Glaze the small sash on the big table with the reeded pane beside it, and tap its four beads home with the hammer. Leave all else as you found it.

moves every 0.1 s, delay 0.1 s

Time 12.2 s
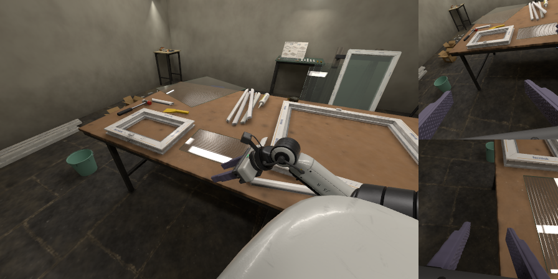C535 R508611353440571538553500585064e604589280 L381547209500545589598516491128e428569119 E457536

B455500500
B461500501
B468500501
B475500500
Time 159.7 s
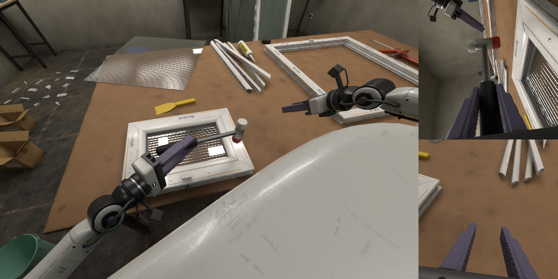C551 R580604377471571564591500542043e630532268 L485594326562509578491599496030e405590208 E466552

hold
L503492498502499496500
L503494497502498497500
L499520495497498510500
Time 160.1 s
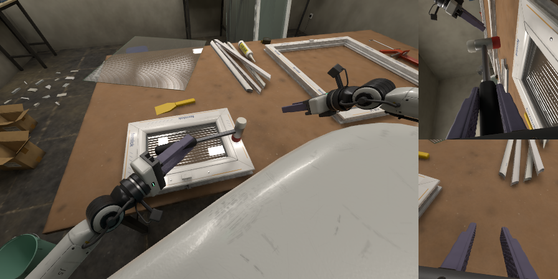C551 R580604377471571564591500542043e630532268 L485593325560508579492600496030e408593206 E466552

L494542494493499519500
L500509498500500502500
L507471502507501485500
L500491501501500497500
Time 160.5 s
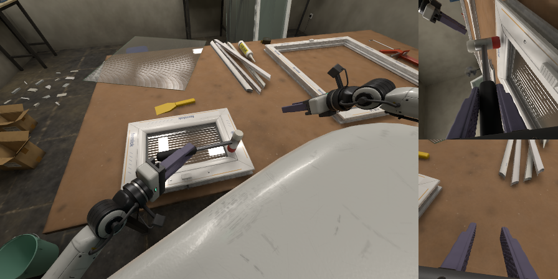C551 R580604377471571564591500542043e630532268 L486596325559512579486599495030e411595205 E466552

L493531497494500514500
L499510498499500503500
L506475502506500487500
L501492501502500497500
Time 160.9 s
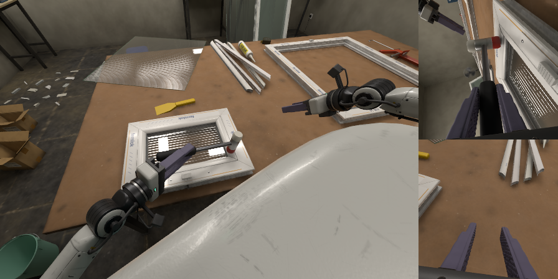C551 R580604377471571564591500542043e630532268 L485598325559515579484599494030e411596204 E466552

L493527497495500512500
L499508498499500502500
L507470502506500485500
L507464504507500485500
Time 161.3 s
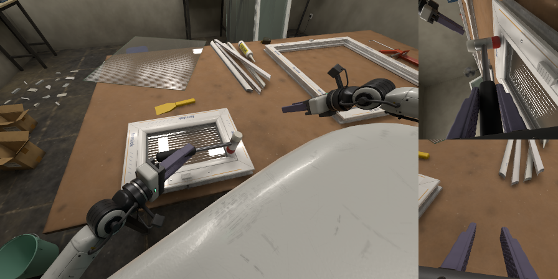C551 R580604377471571564591500542043e630532268 L486598324559514579485599494030e411595204 E466552

L502483502503499492500
hold
hold
L483495530502491497500
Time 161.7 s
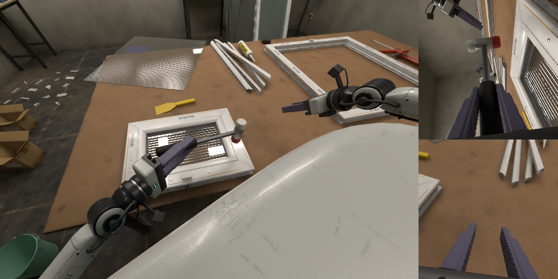C551 R580604377471571564591500542043e630532268 L486594325559509580490599496030e411596205 E466552

L464493561503481496500
L456491572504476495500
L460497564502478498500
L472523536493487508500
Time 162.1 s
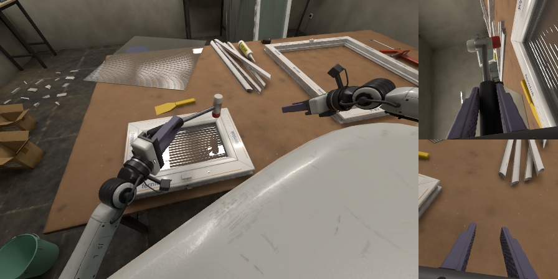C551 R580604377471571564591500542043e630532268 L468593352531507595493600495030e435603216 E466552

L486543507486496515500
L498511499498500502500
L505472502511501489500
L501490501503501498500
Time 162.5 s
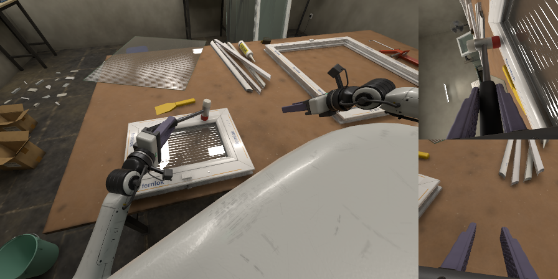C551 R580604377471571564591500542043e630532268 L466597355528513595489599490030e438603218 E466552

L496529495490500511500
L500510498498500502500
L505476503510500490500
L500492501502500498500
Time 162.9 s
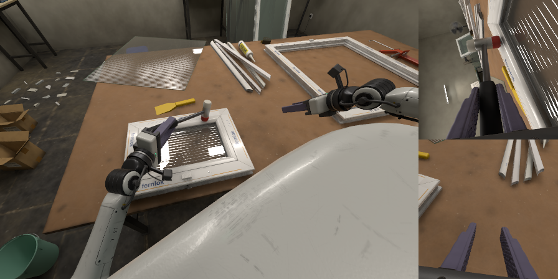C551 R580604377471571564591500542043e630532268 L466597355528513595488599490030e438603218 E466552

L495526495490500510500
L499507498499500502500e504502498
L499471503512500488500e495500498
L472462499513500486500e464492494
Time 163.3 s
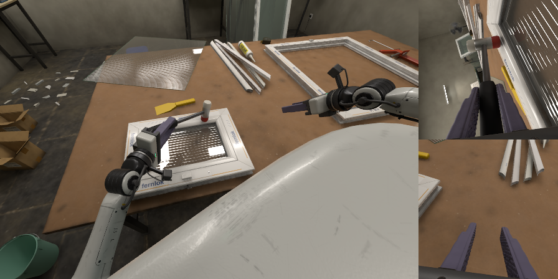C551 R580604377471571564591500542043e630532268 L465597355528513595488599490030e438603217 E466552

L439477488507499492500e430480484
L424496482e416467479
L445520485493499508500e452479484
L472546490485499516500e494499492
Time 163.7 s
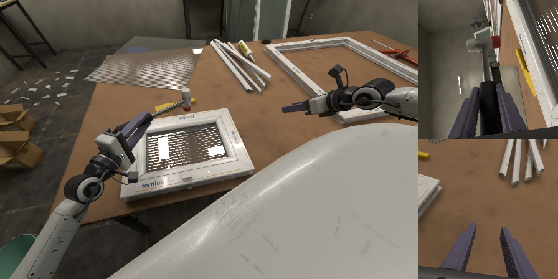C551 R580603377471571564591500542043e630532269 L439599349528518594485598486030e410593211 E466552

L497517497496500504500
L506472504512500488500
L500488502504500497500
L495529495490500511500
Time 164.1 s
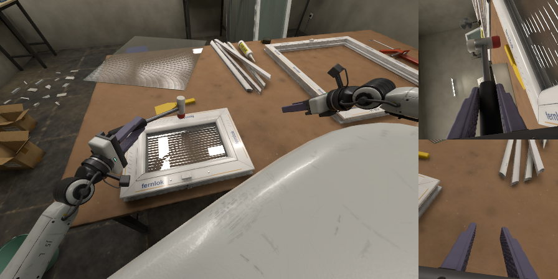C551 R580603377471571564591500542043e630532268 L439597349528514595487599490030e410593211 E466552

L499515497496500504500
L505475503509500490500
L501489502503500497500
L495525496491499509500
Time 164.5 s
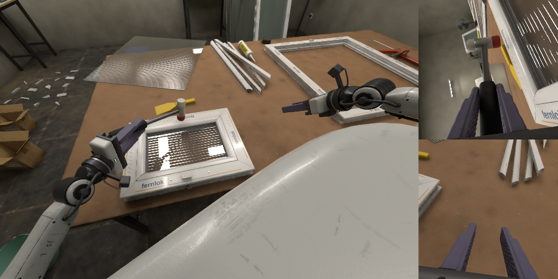C551 R580604377471571564591500542043e630532268 L439597349528515595486598488030e411594211 E466552

L499513497497500503500
L505472503511501488500
L498463504512500487500
L486478499507499493500
